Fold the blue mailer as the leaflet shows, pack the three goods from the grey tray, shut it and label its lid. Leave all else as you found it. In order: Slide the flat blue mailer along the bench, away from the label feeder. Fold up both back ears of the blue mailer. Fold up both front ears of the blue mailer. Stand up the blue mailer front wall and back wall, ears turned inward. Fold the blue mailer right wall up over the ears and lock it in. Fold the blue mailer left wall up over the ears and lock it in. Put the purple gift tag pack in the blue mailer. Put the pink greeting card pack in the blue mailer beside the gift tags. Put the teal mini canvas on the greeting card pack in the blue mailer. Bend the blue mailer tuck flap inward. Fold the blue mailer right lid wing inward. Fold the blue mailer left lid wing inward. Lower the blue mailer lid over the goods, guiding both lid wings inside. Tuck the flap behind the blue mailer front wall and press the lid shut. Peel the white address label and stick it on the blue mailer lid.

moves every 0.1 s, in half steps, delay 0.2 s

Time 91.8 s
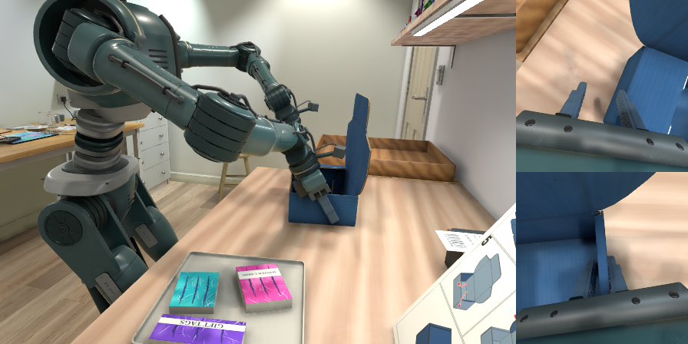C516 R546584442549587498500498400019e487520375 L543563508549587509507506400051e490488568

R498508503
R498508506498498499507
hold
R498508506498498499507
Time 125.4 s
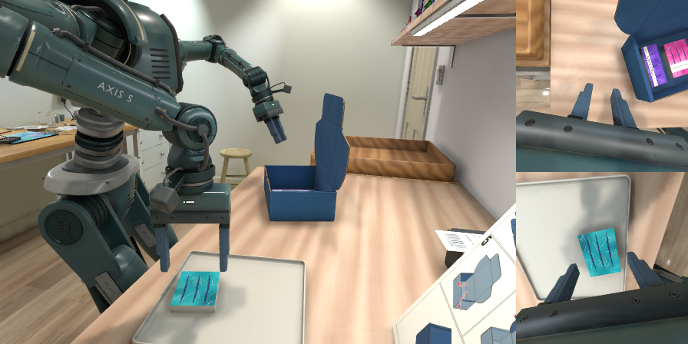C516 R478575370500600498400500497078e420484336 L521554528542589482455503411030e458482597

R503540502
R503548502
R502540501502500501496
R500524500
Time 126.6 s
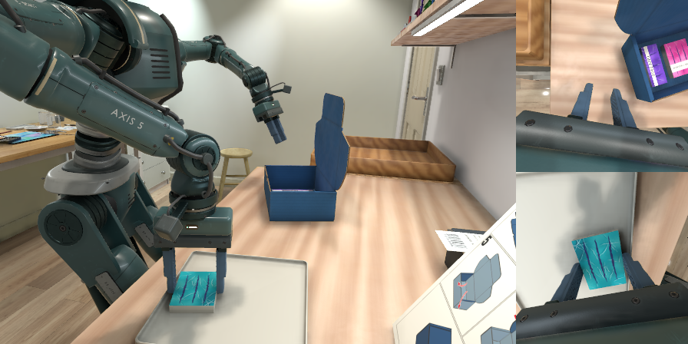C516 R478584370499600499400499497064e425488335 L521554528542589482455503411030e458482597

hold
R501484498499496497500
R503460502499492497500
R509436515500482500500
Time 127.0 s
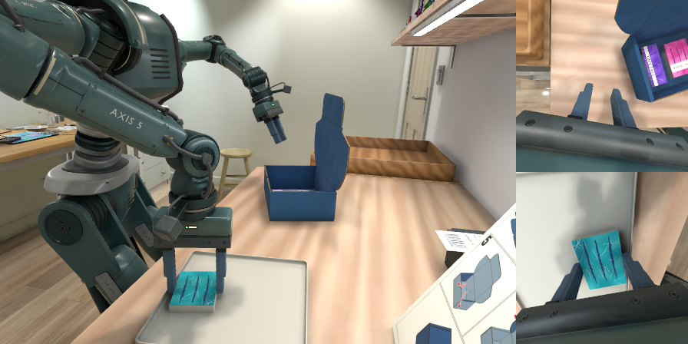C516 R478584370499600499400499497064e425487335 L521554528542589482455503411030e458482597

R517426530500472500500
R529444544499464502500
R537468557499462502500
R543482563502462501500
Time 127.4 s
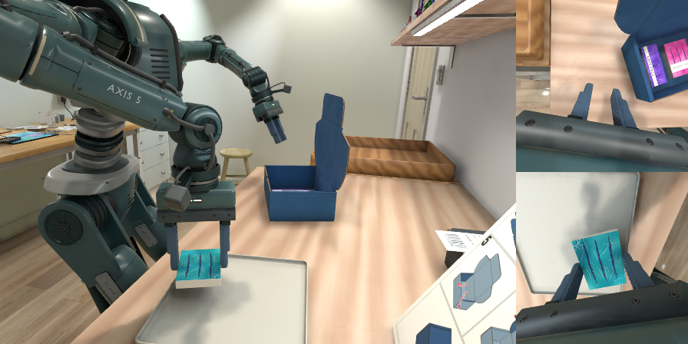C516 R481571374501600499402500482064e424486335 L521554528542589482455503411030e458482597

R543486563500462500500
R542486565500462500500
R544486566500462500500
R543486563500462500500
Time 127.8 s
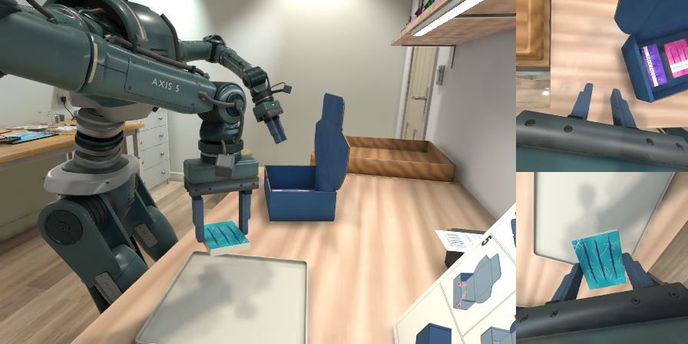C516 R489567387500600499411499455064e439495336 L521554528542589482455503411030e458482597

R542486565500460500500
R542486565500460500500
R542486565500462500500e579518536
R543486563500462500500
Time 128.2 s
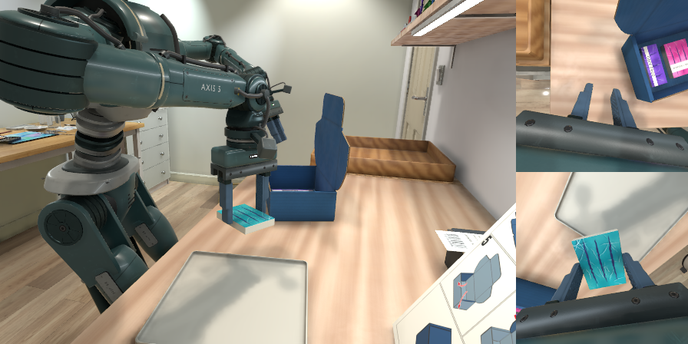C516 R498564401500600499427499431064e455502342 L521554528542589482455503411030e458482597

R544484566500462500500
R543486570502462501500
R544488573502462501500
R544492584500464500500
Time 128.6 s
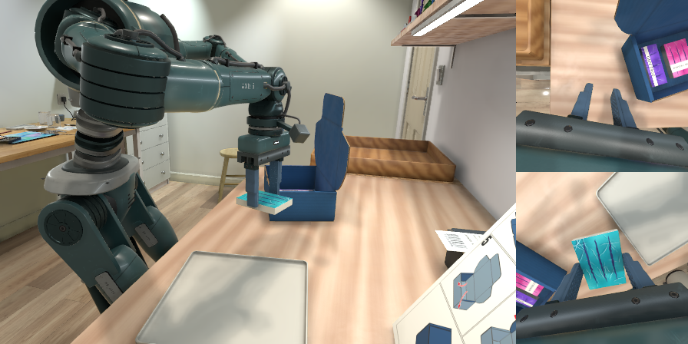C516 R507561415500600498449499414064e471505351 L521554528542589482455503411030e458482597

R543494596501466498500
R541496604500466500500e574506585
R541498604500468500500e568500591
R540498606501468498500
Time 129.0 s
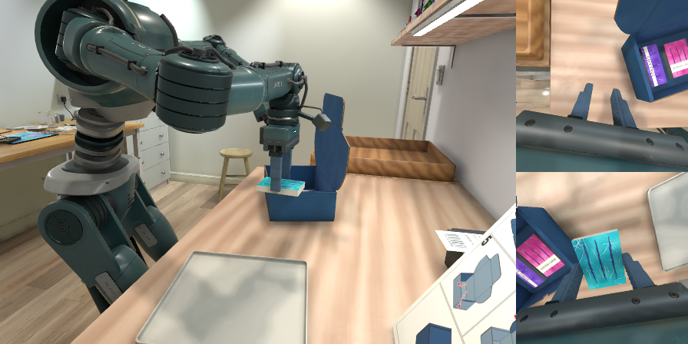C516 R516559434500600499473499404064e487507367 L521554528542589482455503411030e458482597

R539502603501470498500
R536518596500472500500
R532538584500474500500
R521570553501484498500
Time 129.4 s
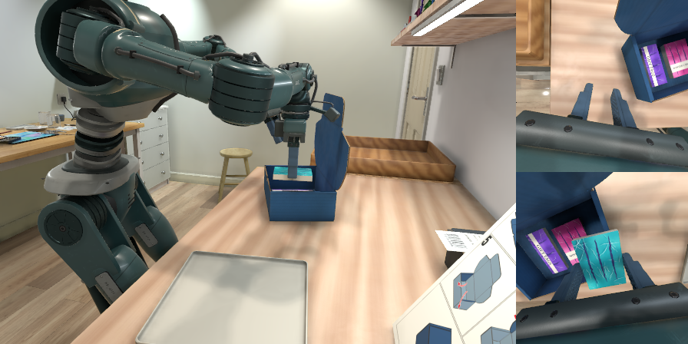C516 R524559456500600498496498400064e498508388 L521554528542589482455503411030e458482597

R509594520
R502586501e491534506
R499556497
R500532500
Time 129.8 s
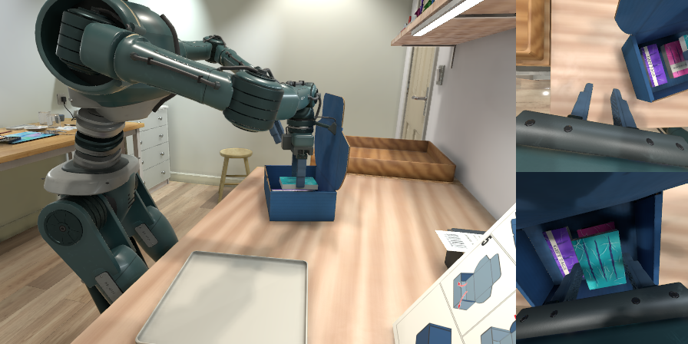C516 R527575465500600498506498400064e498515396 L521554528542589482455503411030e458482597

R498522499
hold
hold
hold
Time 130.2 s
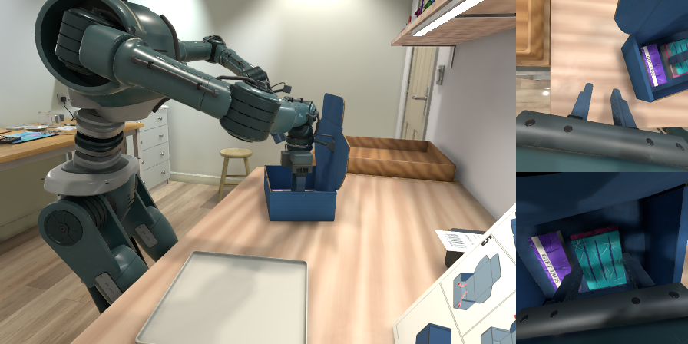C516 R527580465501600499506498400064e497517396 L521554528542589482455503411030e458482597

R500500500
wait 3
R500502500500500500510 L496500495498510499496
R500498500500500500509 L490500489497520498500
R498484499500498500500 L488500485494526498500
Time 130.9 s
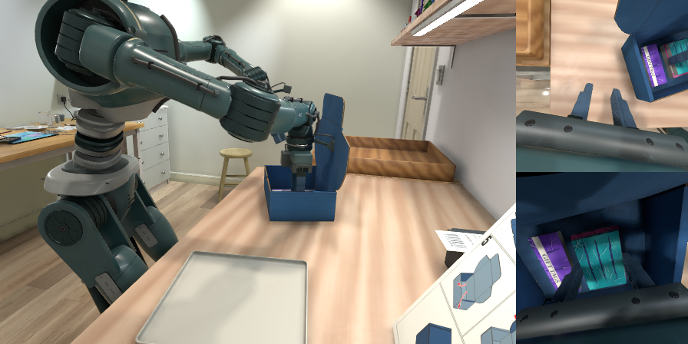C516 R527580465501600498505498400065e497517396 L521554528542589481455503411030e457482597

R498462499501496503500 L488502485494526498500
R494428501501490503500 L490502486495524497500
R493402503500484500500 L490502486495524497500
R491404504500474500500 L488500485495524497500e490512505
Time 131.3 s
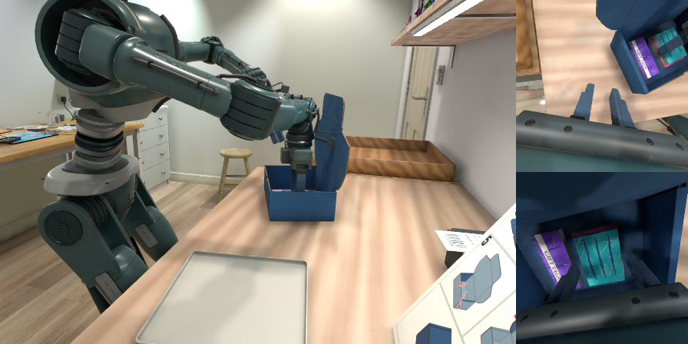C516 R527575465500600499508499400074e498513395 L519555525539587471439500420026e455483599

R489420502500464500460 L488500485497524498500e492514505
R489436502500460500460 L490500486497524498500e492510505
R490446501500460500460 L490500486494526498500e497500501
R490450501499460502460 L488502485494526498500e496502502
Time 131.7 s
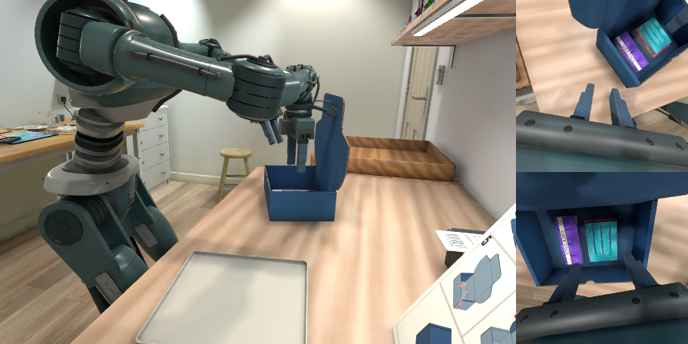C516 R525556466500600499528499404060e500505394 L516555522535585461426499432026e453485599

R492450502500460500460 L488502485495524497500e501500498
R492452502500460500463 L489502484495524497500e504504498
R493448503500460500500 L490500482495524497500
R495448504499460502500 L488502481494524498500
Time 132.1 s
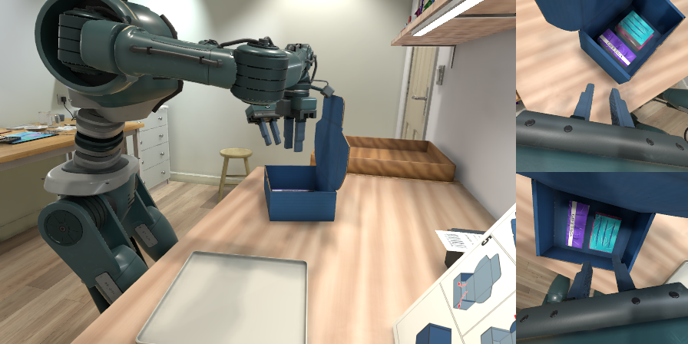C516 R523545466500600499555499416024e501499394 L514555519528583452415498447026e453485600

R501448506500460500500 L488504478494524498500
R510444506500460500500e506448509 L489504472495524497500
R518440509500460500500e505440515 L492506464495524497500
R526436512500462500500e503446521 L491510454492524497500
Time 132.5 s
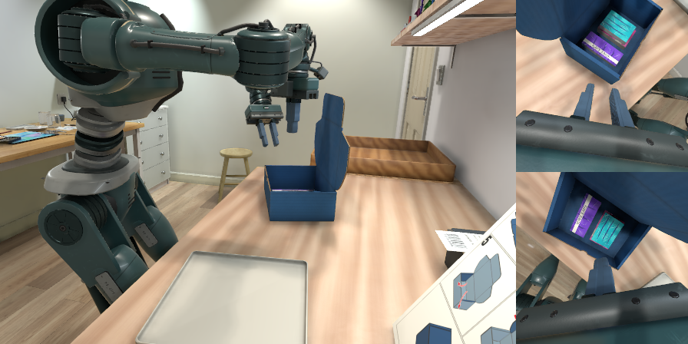C516 R523534467500600499577499436000e502492396 L512556514520581445407498463026e455487599

R529438511500462500500e500448522 L490512444492524497500
R530438512500460500500e498444525 L491514440492524497500
R530436512500460500500e500452531 L493512436492524497500
R535442513500460500500e499458535 L492522438494522498500
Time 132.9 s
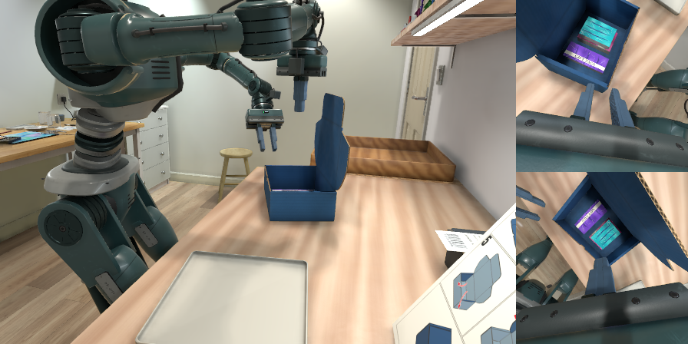C516 R528521469500600498592499460000e502480400 L510558504512577438402499480026e464489594

R546452513500460500500e495456537 L493532444495520497500
R567474514500460500500e496472547 L496548457499514497500
R581496514501462498500e502490560 L498558473503506499474
R566516509501472498500 L501554484
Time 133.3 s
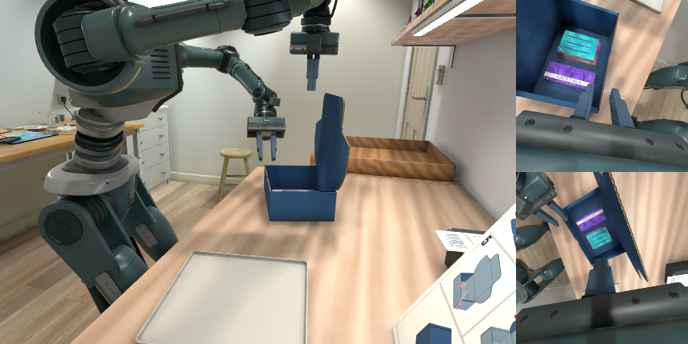C516 R537510472500600498599500488000e502472409 L509563491503575434400500496026e474493587

R538526503501484498500 L501540491503500499500
R515528502 L498520496
R502522501
R493514500498500499500 L499504502
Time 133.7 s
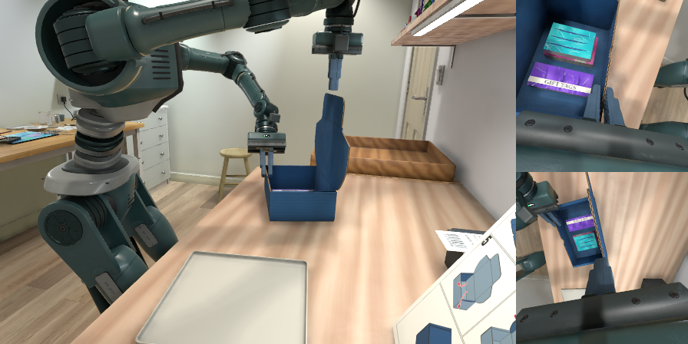C516 R548513474500600499600500506000e502474416 L509573488502576435400500497003e478496583

R484512499
R478514498
R472518499
R469524497
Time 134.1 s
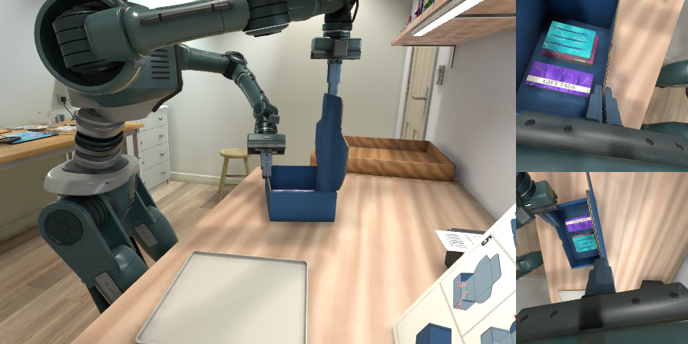C516 R546514474501600499600499506000e503474413 L509573488503576435400501497002e478496583

R466532497
R464544496
R464556496
R467570496e503528476
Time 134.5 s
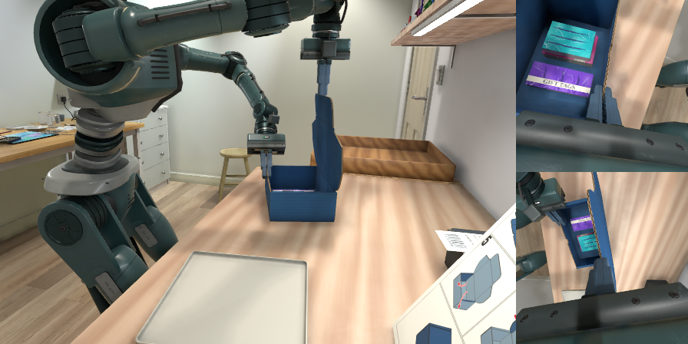C516 R539515474502600499600498506000e503475408 L509573488503576435400501497002e478496583

R472570496e502528478
R478560498e500524481
R487560499e503528492
R497558498499502502500
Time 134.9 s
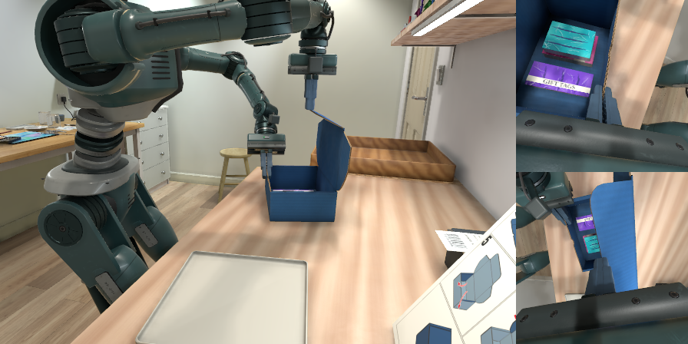C516 R532526473501600499600499507000e503481404 L509573488502576435400501497002e478496583

R504548498
R507512497
R507472497
R506432494500500500500
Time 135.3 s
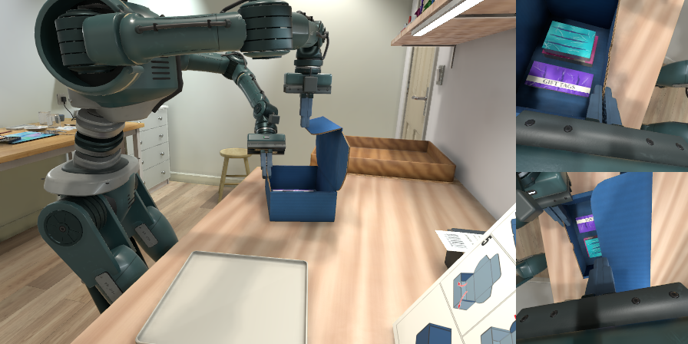C516 R531536473500600499600500506000e503485403 L509573488502576435400501497002e478496583

R509412489503500499500
R523426467513502494500
R536458443525504490500e484494421
R546488427531504489500e474516396
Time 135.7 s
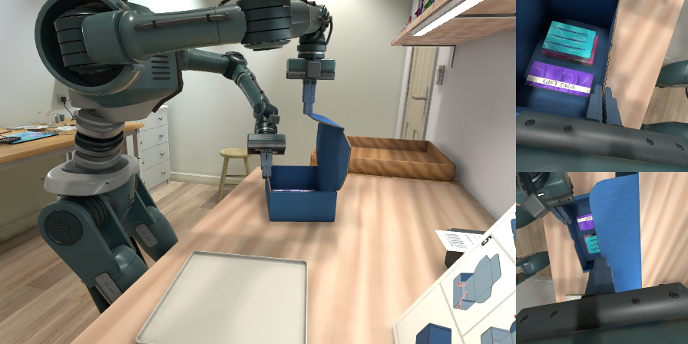C516 R533521472501600500600499506000e502478400 L509573488502576435400501497002e478496583

R548504424534504488500
R548512424535504486500
R549512422535504486500
R549514422535504486500
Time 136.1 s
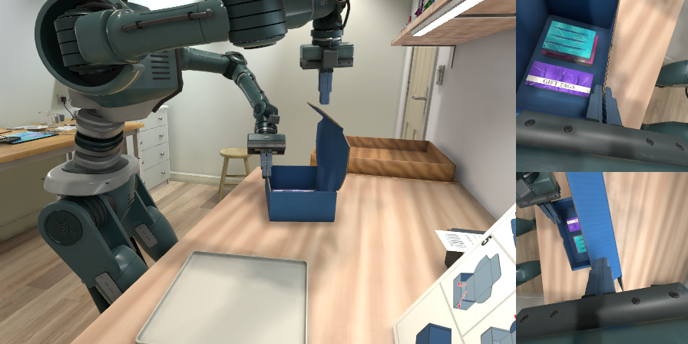C516 R543519457509597523600490502000e496484379 L509573488502576435400501497002e478496583

R547516426534504488500
R540528433535502494500
R533546445533498500500
R520570465532492509500e477548481
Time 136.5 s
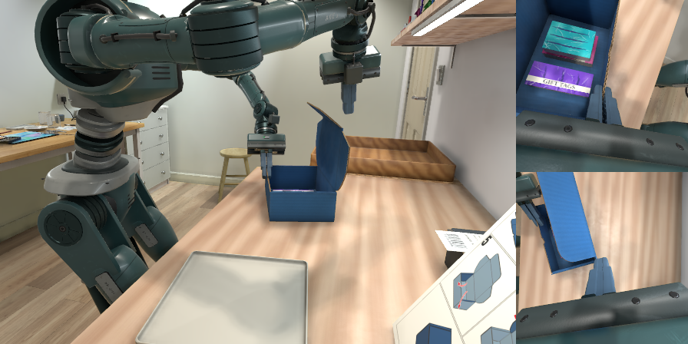C516 R553522441518587546598482496000e487494365 L509573488502576435400501497002e478496583

R506586483529488514500
R500592493527486517500
R498590496526486519500
R499572497521488516500
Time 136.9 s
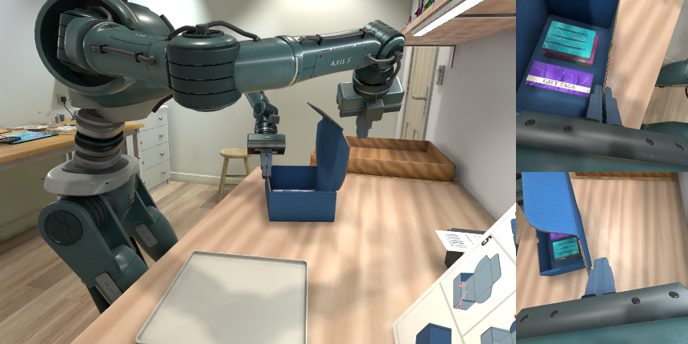C516 R556538434508575566600491499000e484505364 L509573488502576435400501497002e478496583

R498548499512492510500
R500522500507496504500
R500508500
hold
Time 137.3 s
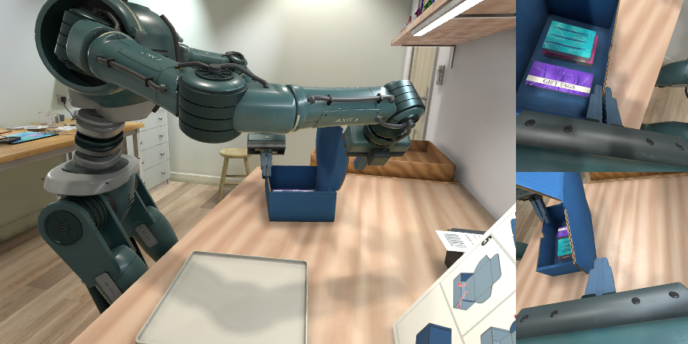C516 R555551434495566575600501506000e486512368 L509573488502576435400500497002e478496583

hold
R464502496499502502500
R431502497
R418500510e448498443
